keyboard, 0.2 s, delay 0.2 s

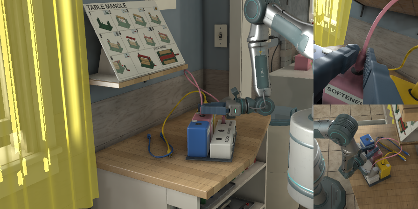R 161 440 1612, -100 0 -2, -2 0 100, 14. Base. Camera 596, -1 25 97, 100 4 0

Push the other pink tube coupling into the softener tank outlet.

> f7 x14
